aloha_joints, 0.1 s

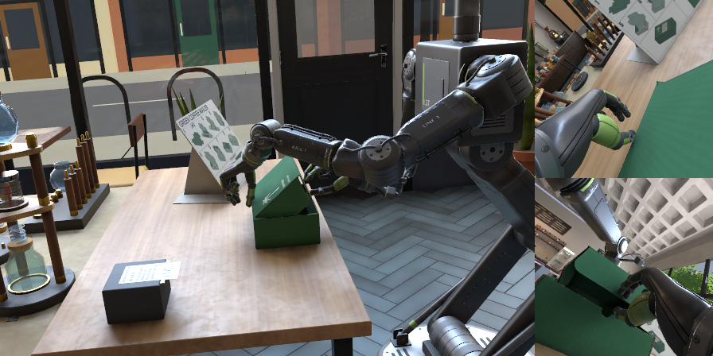R joints 6 14 -62 108 -91 -63 89, 435 -5 889, 93 -1 -38, 38 -1 93, 23, tips 15 28 125, 24 66 126, 7 66 125, -10 40 66, -21 39 59. L joints 61 8 -54 63 49 -62 1, 625 -18 862, 3 -2 -100, -76 65 -3, 24, tips 17 -25 125, 24 -64 126, 6 -64 125, -10 -40 66, -21 -39 59. Torso joints 396. Base. Camera 673 1318 1329, -9 -95 -29, -99 11 -7
[1.066, 0.138, -0.942, 1.101, 0.853, -1.087, 0.016, 0.25, 0.017, -0.025, 0.125, 0.024, -0.064, 0.126, 0.006, -0.064, 0.125, -0.010, -0.040, 0.066, -0.021, -0.039, 0.059, 0.099, 0.243, -1.077, 1.885, -1.590, -1.102, 1.549, 0.24, 0.015, 0.028, 0.125, 0.024, 0.066, 0.126, 0.007, 0.066, 0.125, -0.010, 0.040, 0.066, -0.021, 0.039, 0.059, 0.396, 0.000, 0.000, 0.000]

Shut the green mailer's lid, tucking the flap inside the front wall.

[1.088, 0.155, -0.930, 1.164, 0.886, -1.147, 0.005, 0.24, 0.016, -0.027, 0.125, 0.024, -0.064, 0.126, 0.006, -0.064, 0.125, -0.010, -0.040, 0.066, -0.021, -0.039, 0.059, 0.095, 0.206, -1.073, 1.858, -1.610, -1.135, 1.537, 0.23, 0.015, 0.028, 0.125, 0.024, 0.065, 0.126, 0.006, 0.066, 0.126, -0.010, 0.040, 0.065, -0.022, 0.040, 0.058, 0.396, 0.000, 0.000, 0.000]
